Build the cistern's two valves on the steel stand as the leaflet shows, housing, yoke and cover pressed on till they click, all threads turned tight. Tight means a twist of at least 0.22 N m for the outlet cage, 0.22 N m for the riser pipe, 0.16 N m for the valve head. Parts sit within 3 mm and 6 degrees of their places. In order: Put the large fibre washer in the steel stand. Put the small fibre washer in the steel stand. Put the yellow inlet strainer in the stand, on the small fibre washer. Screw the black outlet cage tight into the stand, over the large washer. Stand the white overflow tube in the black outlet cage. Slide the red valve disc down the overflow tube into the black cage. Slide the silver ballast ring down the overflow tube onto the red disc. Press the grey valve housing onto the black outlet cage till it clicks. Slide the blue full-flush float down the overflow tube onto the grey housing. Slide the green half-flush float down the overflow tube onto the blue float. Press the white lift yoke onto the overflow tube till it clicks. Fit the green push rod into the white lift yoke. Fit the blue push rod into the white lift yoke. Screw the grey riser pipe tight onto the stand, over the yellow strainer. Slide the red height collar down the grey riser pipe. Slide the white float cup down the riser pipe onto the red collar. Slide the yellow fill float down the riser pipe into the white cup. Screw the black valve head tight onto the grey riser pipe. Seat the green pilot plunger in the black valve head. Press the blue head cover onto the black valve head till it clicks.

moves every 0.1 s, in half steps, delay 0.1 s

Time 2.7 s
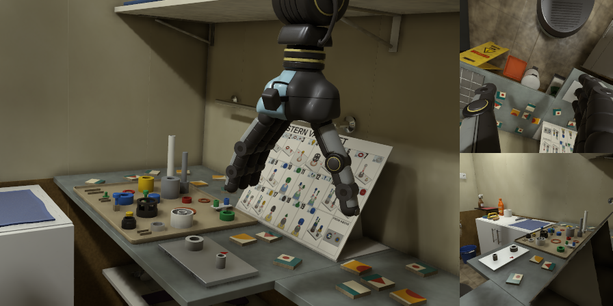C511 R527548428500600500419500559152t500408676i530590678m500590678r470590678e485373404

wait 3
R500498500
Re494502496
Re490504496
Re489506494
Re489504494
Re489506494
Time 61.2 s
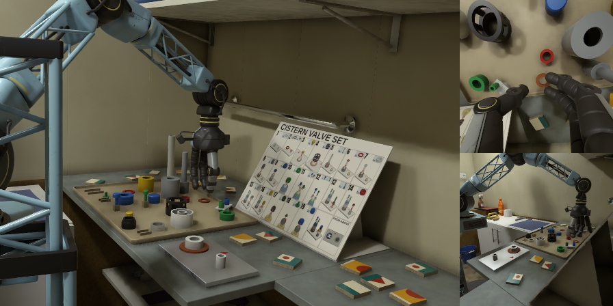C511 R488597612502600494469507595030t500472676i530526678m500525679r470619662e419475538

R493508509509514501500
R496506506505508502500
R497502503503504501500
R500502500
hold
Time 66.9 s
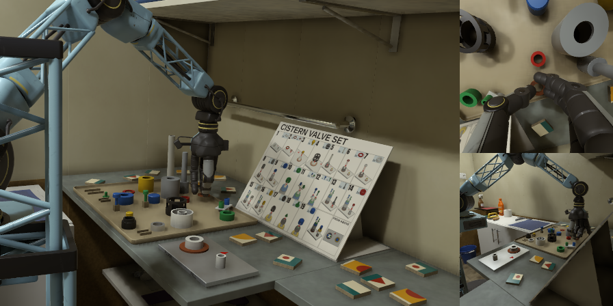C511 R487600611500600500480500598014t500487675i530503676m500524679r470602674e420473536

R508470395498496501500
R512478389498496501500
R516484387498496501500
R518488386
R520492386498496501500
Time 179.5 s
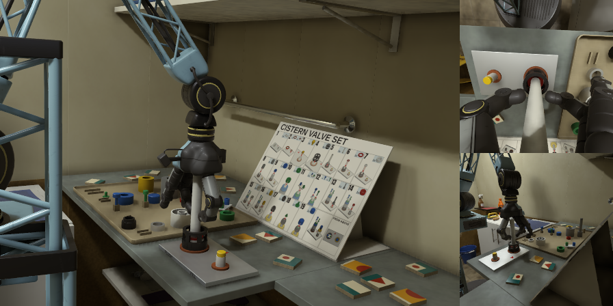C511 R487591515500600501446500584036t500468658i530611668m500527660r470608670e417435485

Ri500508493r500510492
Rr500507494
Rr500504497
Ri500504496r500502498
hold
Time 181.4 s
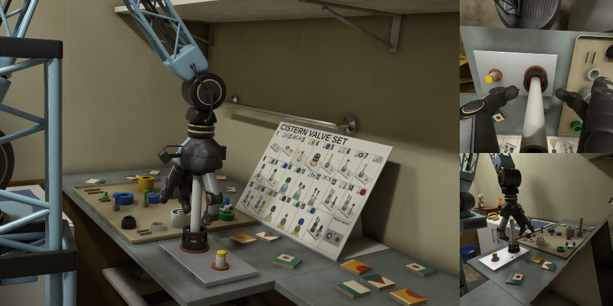C511 R487589515500600501446500584087t500447674i530609670m500556676r470611667e416434483

Rt500474501
Rt500486497i500499499m500513498
Ri500497500
Ri500497501
Rt500502499i500494501m500494500r500495500
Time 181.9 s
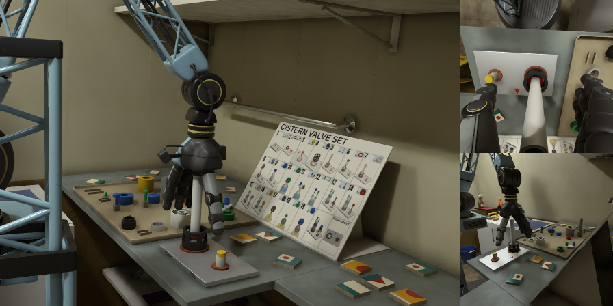C511 R487589515500600501446500584152t500409676i530592677m500590678r470591678e416434483

Rt500506499i500492500m500490500r500492500
Rt500509500i500490500m500488500r500490500
Rt500510500i500490500m500490500r500490500
Rt500510500i500490500m500490500r500490500
Rt500508500i500489500m500489500r500489500
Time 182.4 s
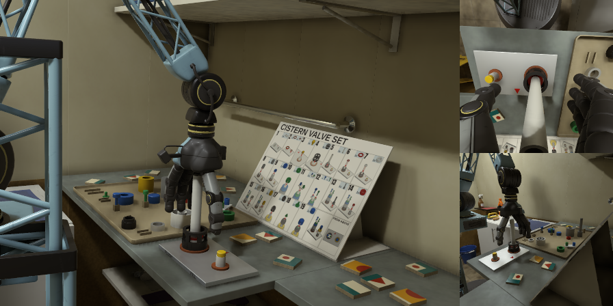C511 R487589515500600501446500584137t500417676i530580678m500577678r470579678e416434483

Rt500507500i500489500m500489500r500489500
Rt500507500i500489500m500489500r500489500
Rt500507499i500489500m500489500r500489500
Rt500508499i500489500m500488500r500489500
Rt500508499i500488500m500489500r500488500
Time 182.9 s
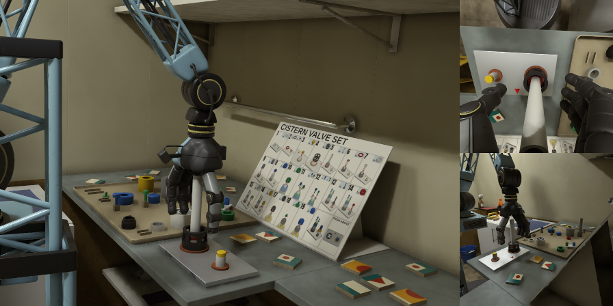C511 R487589515500600501446500584107t500429676i530562678m500559678r470561678e416434483

Rt500509500i500489500m500495500r500495500
Rt500510500i500495500m500496500r500495500
Rt500511500i500496500r500496500
Rt500511500
Rt500501500i500497500m500498500r500498500
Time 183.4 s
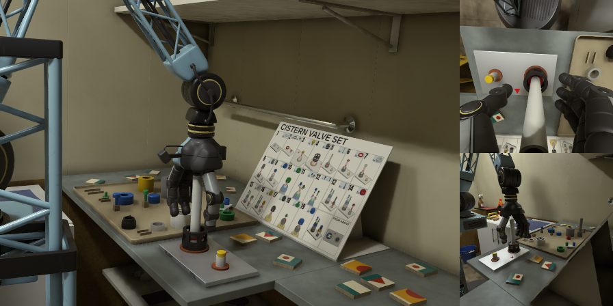C511 R487589515500600501446500584087t500441676i530551678m500551678r470552678e416434483

Ri500499500m500499500
Rt500501500
Rt500501500
Rt500505500i500498500m500498500r500498500
Rt500501500i500501500m500499500r500499500
Ri500501500
Rt500502500i500501500m500501500
R497500499i500498500m500498500r500498500
R493498499500502500500t500505500i500494500m500495500r500495500
R481496497t500508500i500491500m500491500r500491500e485496495
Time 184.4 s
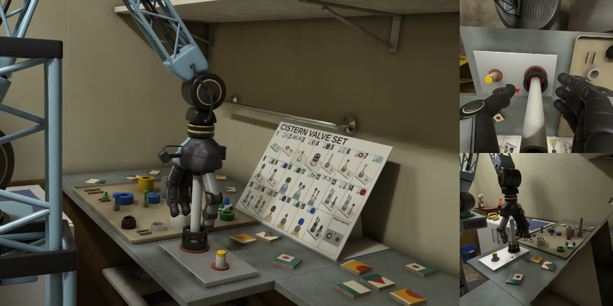C511 R487589515500600501446500584078t500447676i530549678m500548678r470549678e416434483

R466492497500504500500t500511500i500489500m500489500r500489500
R448492500500506500500t500512500i500490500m500490500r500489500
R433494511501508502500t500510500i500495500m500495500r500495500
R426500526501506502500t500505500i500496500m500496500r500496500
R431510548501504502500t500501500i500499500m500499500r500499500
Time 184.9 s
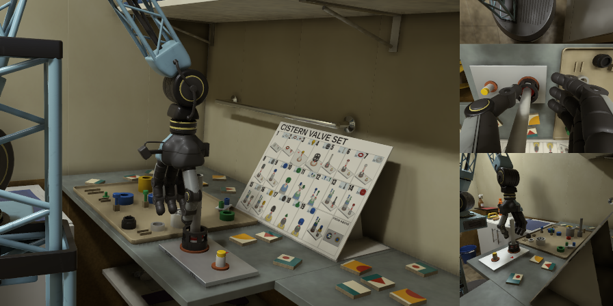C511 R477587515500600501450499586054t500459676i530537678m500537678r470536678e410431479

R443520565t500503499i500497499m500497499r500497499
R458528580501498502500t500502500i500499500m500499500r500499500
R470532584501496502500i500499500m500499500
R478532578503496501500t500504499i500498500m500498500r500498500
R485528569503496501500t500501500i500500501m500501500r500500501
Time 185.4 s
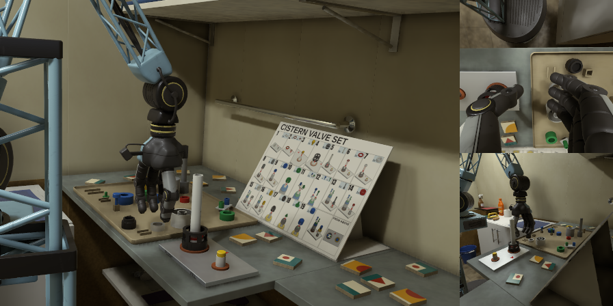C511 R463593532499600501450499587049t500463676i530535678m500534678r470535678e406434487

R491522556503496501500i500501500m500501500
R496518543i500501500m500501500r500501500
R499512529502498499500
R498508516
R499504509
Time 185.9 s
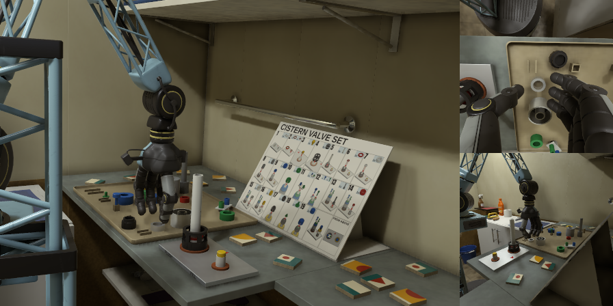C511 R461598545499600501448498585048t500464676i530535678m500535678r470534678e407439497

hold
hold
hold
hold
R501508502
R501518502
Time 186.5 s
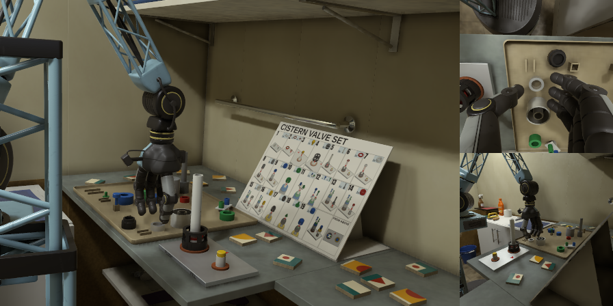C511 R461599546499600502448498585048t500464676i530535678m500535678r470535678e407439498

R501528502e506514526
R500532500
R498526501
R500518500
hold
